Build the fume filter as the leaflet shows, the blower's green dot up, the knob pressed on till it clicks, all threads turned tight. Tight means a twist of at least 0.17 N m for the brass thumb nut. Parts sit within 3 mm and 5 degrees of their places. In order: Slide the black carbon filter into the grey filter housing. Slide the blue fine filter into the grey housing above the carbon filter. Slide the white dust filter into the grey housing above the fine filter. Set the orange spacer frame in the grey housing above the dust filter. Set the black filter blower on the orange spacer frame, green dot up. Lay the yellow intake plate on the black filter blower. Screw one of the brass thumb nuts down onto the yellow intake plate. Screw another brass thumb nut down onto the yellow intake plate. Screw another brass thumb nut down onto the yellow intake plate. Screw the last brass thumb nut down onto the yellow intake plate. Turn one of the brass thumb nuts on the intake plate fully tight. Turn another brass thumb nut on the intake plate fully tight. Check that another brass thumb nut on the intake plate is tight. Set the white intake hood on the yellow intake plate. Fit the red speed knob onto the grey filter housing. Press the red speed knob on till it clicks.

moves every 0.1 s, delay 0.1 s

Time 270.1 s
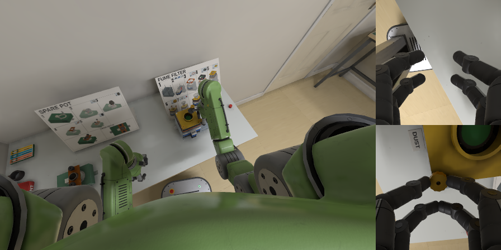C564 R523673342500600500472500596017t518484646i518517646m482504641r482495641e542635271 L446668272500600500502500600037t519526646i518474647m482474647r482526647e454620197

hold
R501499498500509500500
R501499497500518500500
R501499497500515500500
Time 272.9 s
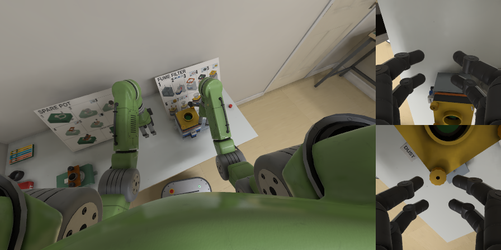C564 R524667339500600500517500599037t518473646i518526647m482523646r482477646e542634269 L452656321509599488465515592037t519526646i518474647m482474647r482526647e450615251

R510487467 L476477546500491499500
R514496456 L473476544500491499500
R516503448 L468478540500491499500
R517504445 L464481533500491500500
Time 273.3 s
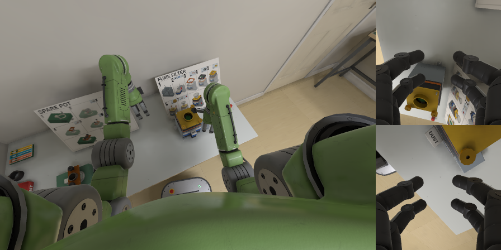C564 R528663324500600500517500599037t518473646i518526647m482526646r482474646e545628257 L443647341514598487454518587037t519526646i518474647m482474647r482526647e445604272

R518505444 L459488517501491500500
R518505445500500500500 L456496499501491501500
R517505446 L456505479502491501500
R515504449 L459511465502492502500
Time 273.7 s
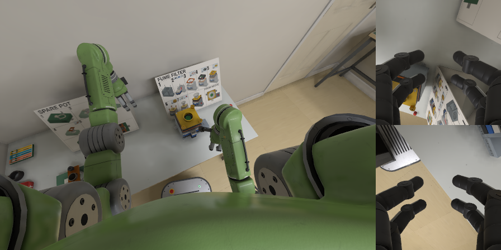C564 R536665301500600501517499599037t518473646i518526647m482526646r482474646e551630233 L426643346515598488442518580037t519526646i518474647m482474647r482526647e438598281

R512504460 L464515457501493502500
R509503473 L469517455501494502500
R505502488 L472519454501495502500
L474520453500496503500
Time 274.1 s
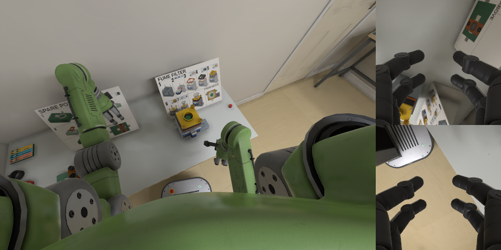C564 R540666288500600501517499599037t518473646i518526647m482526646r482474646e554629217 L411649330514599493434515574037t519526646i518474647m482474647r482526647e434605269

L476520453500496503500
R500500499 L477520452500496502500
L478520450500497502500
L479520450501497502500
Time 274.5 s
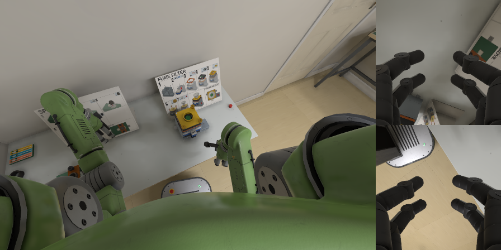C564 R540666287500600500517500599037t518473646i518526647m482526646r482474646e554629216 L400658309512599495429512570037t519526646i518474647m482474647r482526647e437612253

L480521449501497503500
L481521450500497503500
L481521450500497502500
L481521451500498502500
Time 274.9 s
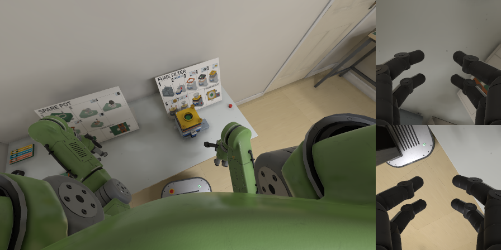C564 R540666288500600500517500599037t518473646i518526647m482526646r482474646e554629216 L392666289508600497426508567037t519526646i518474647m482474647r482526647e442618242

L482522451500498503500
L482522451500497503500
L481522451500497502500
L481522451500498502500
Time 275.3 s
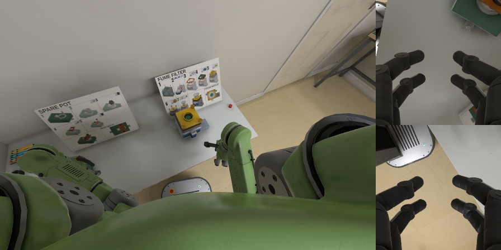C564 R540666288500600500517500599037t518473646i518526647m482526646r482474646e554629216 L385674271506600499424506564037t519526646i518474647m482474647r482526647e448623235

L481523451500498503500
L481524451500497503500
L482525452500497503500
L482525455500497503500
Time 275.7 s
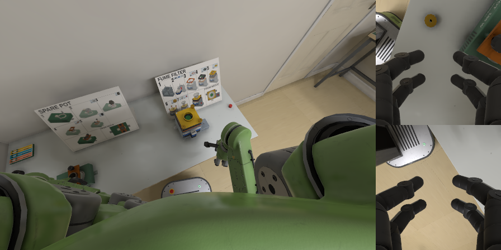C564 R540666288500600500517500599037t518473646i518526647m482526646r482474646e554629216 L376684250503600500421503561037t519526646i518474647m482474647r482526647e449626234

L485524463
L489522472499499502500
L494520484
L498516495
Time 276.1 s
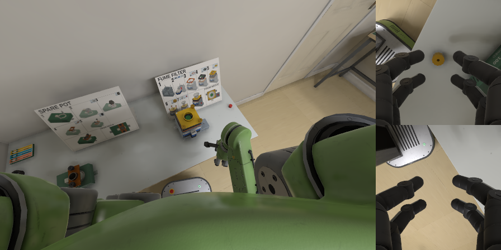C564 R540666288500600500517500599037t518473646i518526647m482526646r482474646e555629216 L370695234501600501419500559037t519526646i518474647m482474647r482526647e447629234

L500509500
hold
hold
hold
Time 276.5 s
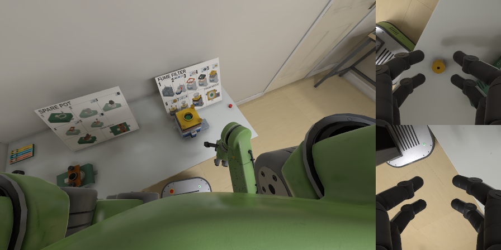C564 R540666288500600500517500599037t518473646i518526647m482526646r482474646e554629216 L370699233500600500419500559037t519526646i518474647m482474647r482526647e446630233

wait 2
R501501501
L501500501
hold
R501500500
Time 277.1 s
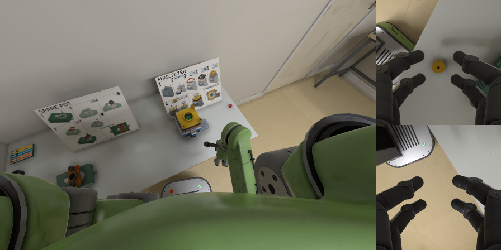C564 R540666288500600500517500599037t518473646i518526647m482526646r482474646e554629216 L370699233500600500419500559037t519526646i518474647m482474647r482526647e446630234

hold
hold
L500505500500503500500
L499512500500506500500
L499517500500506500500
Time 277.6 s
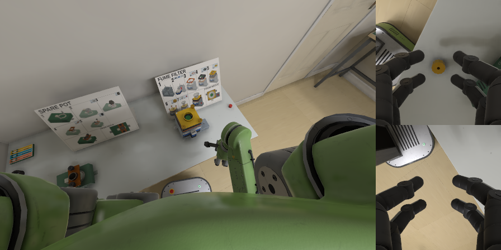C564 R540666288500600500517500599037t518473646i518526647m482526646r482474646e554629216 L370700233500600500421500561037t519526646i518474647m482474647r482526647e446630234

L500518501500504500500
L501517501
L500513500
L500507500
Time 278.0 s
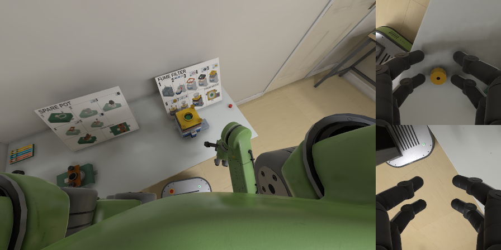C564 R540666288500600500517500599037t518473646i518526647m482526646r482474646e554629216 L369707234501600500424501565037t519526646i518474647m482474647r482526647e445632234

hold
hold
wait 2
Lt500495500i500505500m500505500r500495500
Lt500490500
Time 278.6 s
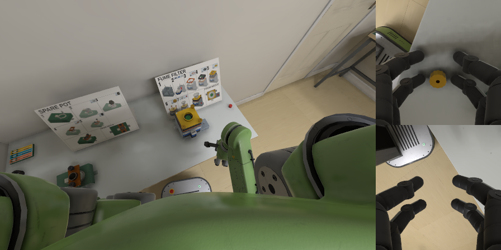C564 R540666288500600500517500599037t518473646i518526647m482526646r482474646e554629216 L369709234500600500424500565037t519526646i518474647m482474647r482526647e445632234

Lt500495500i500505500m500505500r500495500
Lt500495500i500505500m500505500r500495500
Li500505500m500505500r500495500
Lt500499500i500501500m500502500r500499500
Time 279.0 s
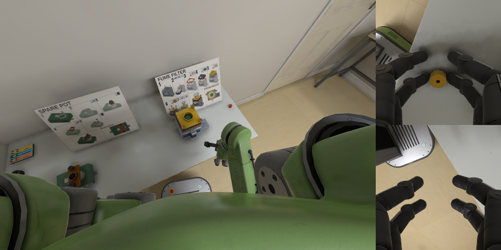C564 R540666288500600500517500599037t518473646i518526647m482526646r482474646e554629216 L369709234500600500424500565023t519519646i518479647m482479647r482521647e445632234

Lt500496499i500506498m500507498r500494498
Lt500493497i500511496m500512496r500488496
L500496500t500491496i500514494m500515494r500485494
L500489500i500510497r500486495
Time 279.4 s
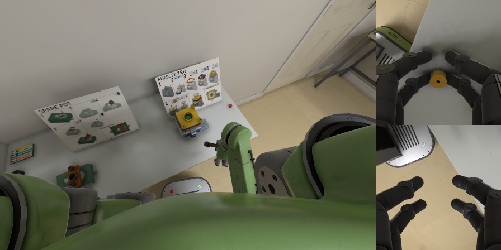C564 R540666288500600500517500599037t518473646i518526647m482526646r482474646e554629216 L369709234500600500424500565011t519513645i518486645m482482646r482518646e445632234

L500481500t500506503i500493504m500501501r500498501
L501475500m500501501
L501475500
L500480500i500496501m500503500
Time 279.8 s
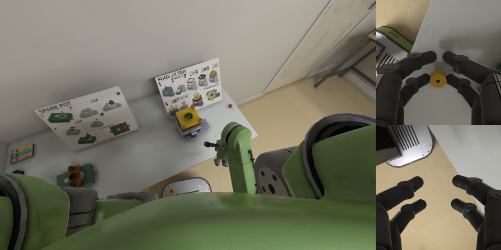C564 R540666288500600500517500599037t518473646i518526647m482526646r482474646e554629216 L369702234500600500424500565011t519514646i518487646m482481647r482519647e446631234

L500488500m500504499r500496499
L500495500
Lm500505498r500495498
hold
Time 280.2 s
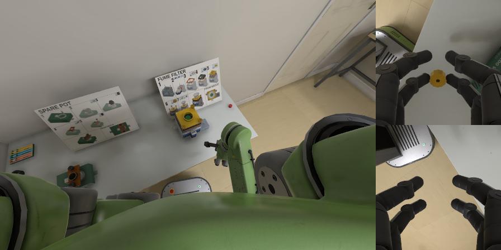C564 R540666288500600500517500599037t518473646i518526647m482526646r482474646e554629216 L369696234500600500424500565016t519516647i518484647m482481648r482519648e446629234

Lm500505498r500495498
L502496504501500500500m500506498r500495498
L504490511501499500500r500494498
L506483522501497500500m500506498
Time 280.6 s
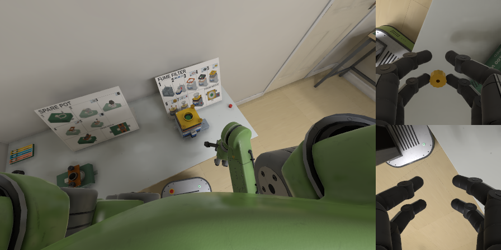C564 R540666288500600500517500599037t518473646i518526647m482526646r482474646e554629216 L370695235500600501424500565017t519516647i518484647m482482647r482518647e446629234

L508475532502496499500
L510470539503496499500m500507498r500493498
L511467542503495498500
L511467543503494498500m500507497
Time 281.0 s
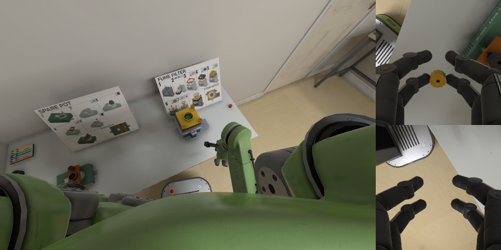C564 R540666288500600500517500599037t518473646i518526647m482526646r482474646e554629216 L372687246501600503421499561017t519516647i518484647m482482647r482518647e448627234

L510466543504494499500m500508497r500492498
L511466543504495499500
L511466543504495498500r500492497
L511467544504495498500m500508497r500491497
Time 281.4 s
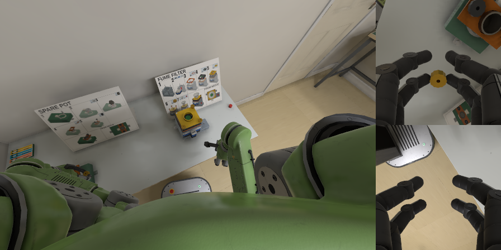C564 R540666288500600500517500599037t518473646i518526647m482526646r482474646e554629216 L378671267502600507416497554017t519516647i518484647m482482647r482518647e447624235

L511467544504494498500
L511466543503494499500m500509497r500491497
L511466543503495499500
Re500501500 L513467544504495499500r500490497e490482513
